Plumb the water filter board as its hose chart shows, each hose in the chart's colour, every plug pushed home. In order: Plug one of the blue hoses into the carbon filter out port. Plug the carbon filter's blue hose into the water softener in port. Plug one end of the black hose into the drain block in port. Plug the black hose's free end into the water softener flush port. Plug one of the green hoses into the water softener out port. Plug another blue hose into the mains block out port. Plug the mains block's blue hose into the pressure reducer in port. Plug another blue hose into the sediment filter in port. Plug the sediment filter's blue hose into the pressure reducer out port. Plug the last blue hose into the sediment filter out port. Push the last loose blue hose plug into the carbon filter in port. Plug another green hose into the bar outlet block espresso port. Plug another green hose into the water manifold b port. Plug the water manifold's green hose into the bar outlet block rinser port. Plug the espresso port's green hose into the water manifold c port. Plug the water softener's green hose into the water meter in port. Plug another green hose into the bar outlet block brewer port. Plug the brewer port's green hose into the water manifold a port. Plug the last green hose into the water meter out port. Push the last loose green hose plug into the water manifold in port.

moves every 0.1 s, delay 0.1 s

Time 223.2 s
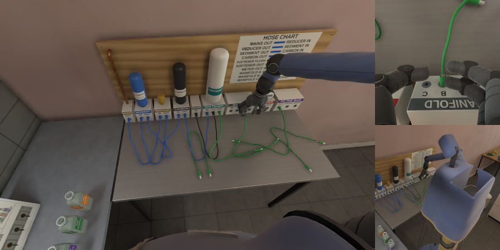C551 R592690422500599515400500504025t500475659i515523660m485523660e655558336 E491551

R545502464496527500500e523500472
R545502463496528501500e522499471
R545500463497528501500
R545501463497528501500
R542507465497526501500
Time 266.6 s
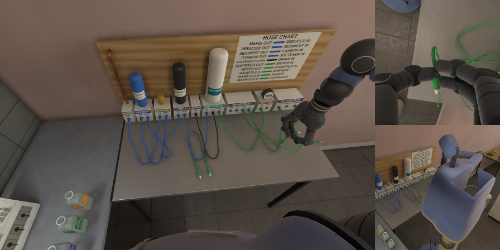C551 R603645353496600505470494595001t500486659i515504660m485513660e686551278 E491551

R493488499501495502500
R494490500501495502500
R494489500501495501500
R493489499501495501500e501497495
R493489499501495501500e501498494
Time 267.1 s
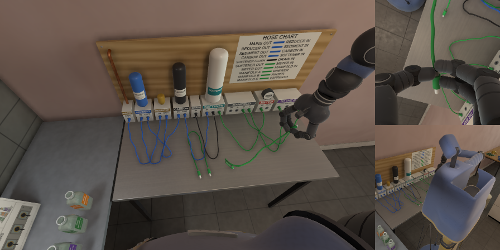C551 R599637353492599508457489590000t500486659i515504660m485513661e686550277 E491551

R494489499502496501500e501499493
R494489499502496501500e501500493
R495488499501495501500e501499494
R494489499501495501500e501500495
R494489499501495501500e502500495
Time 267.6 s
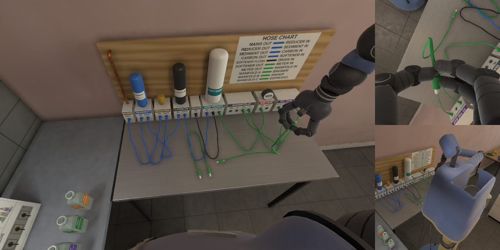C551 R596633354489599510450486585000t500486659i515504660m485513661e686549277 E491551

R494488499502495501500e501500494
R493487499502495500500e501500493
R492486498502494500500e501499494
R492484499502493500500
R491484499502493500500
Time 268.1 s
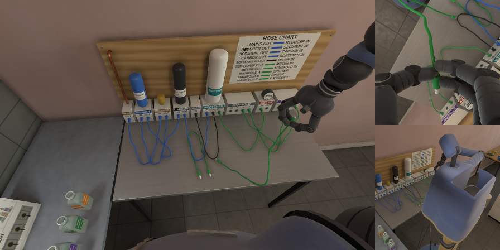C551 R593627354487598512442482579000t500486659i515504660m485513661e686548276 E491551

R491484499502493500500
R492484499501493500500e500496498
R492484499501493500500e500494496
R491482499502492501500
R487471499504488501500
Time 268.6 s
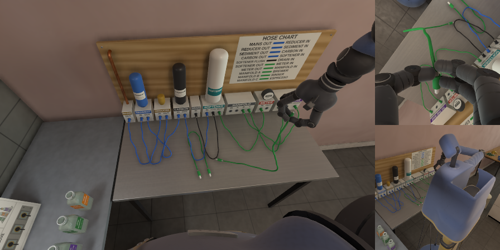C551 R590621354485598514434479572000t500486659i515504660m485513661e686545277 E491551

R477451500507478501500e498480500
R469438502510470500500e496472505
R465430505512463499500e494469509
R469434508512462498500
R484459514510470498500
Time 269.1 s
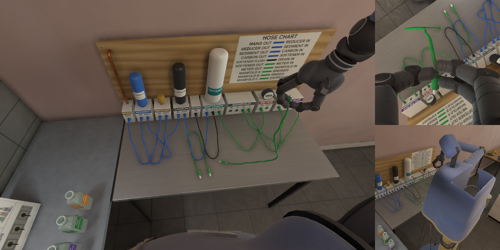C551 R580599356478596519413472540000t500486659i515504661m485512660e684533280 E491551

R501485520508477499500
R517507525505483499500
R527525528503488499500
R533538529501493499500
R535544528500497498500
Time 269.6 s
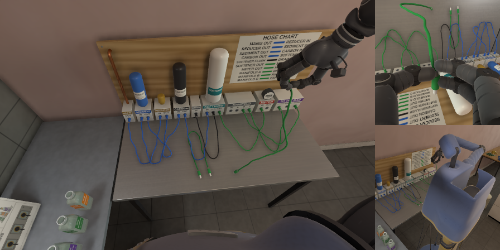C551 R583594368473594521404473498000t500486659i515504661m485512660e684533281 E491551

R536547526499500497500
R536548526498501496500e502510499
R537548526497501496500e499500504
R537548526497501495500
R537548527496501493500
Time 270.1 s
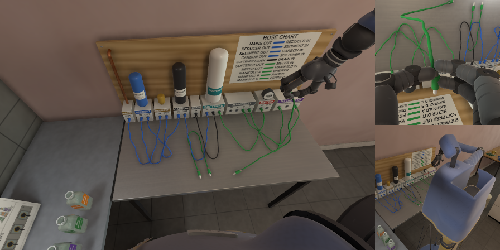C551 R603620383476596516403476496000t500486659i515504661m485512660e684539282 E491551

R537549527495501492500
R537548527495501492500
R537548527495500492500e483487538
R537548527496500494500e481489539
R536548526498501496500
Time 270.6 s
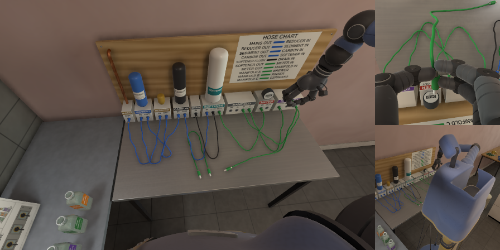C551 R624647398487599505401488497000t500486659i515504661m485512660e678531298 E491551

R537549525
R538549526
R538549526501501500500e483513532
R537548526e480515535
R535547526502500500500e479522535
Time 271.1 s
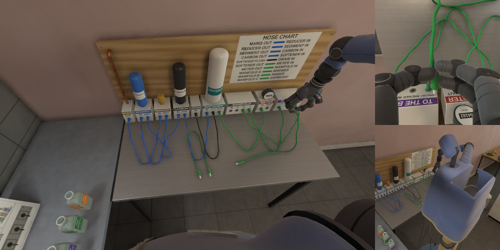C551 R645674412490599502401490498000t500486659i515504661m485512660e669534315 E491551

R530543526502500500500e480528532
R520535524e481535528
R509526523502501500500e483535523
R501519520e485531521
R497514516e485526517
